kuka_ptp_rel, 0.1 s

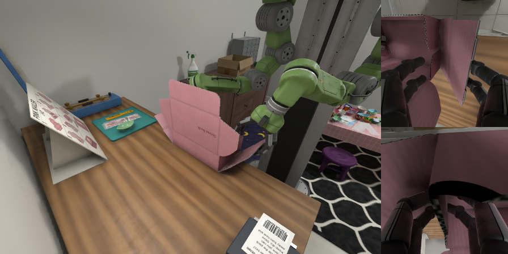R joints 27 -29 60 70 40 -94 -88, 506 -349 801, 42 1 -91, 1 100 1, 0, tips 19 -4 141, 18 9 142, -18 7 144, -18 -7 144. L joints -20 -18 82 47 59 -123 -22, 501 -26 917, 7 -33 -94, 1 94 -33, 66, tips 19 42 147, 18 -41 147, -18 -41 147, -18 41 147. Torso joints 696. Base. Camera 989 162 1287, -60 -59 -54, -69 72 -1

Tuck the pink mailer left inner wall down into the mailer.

L: PTP_REL {A1 -2.02, A2 2.25, A3 -0.34, A4 -1.66, A5 -0.69, A6 0.14, A7 1.80}
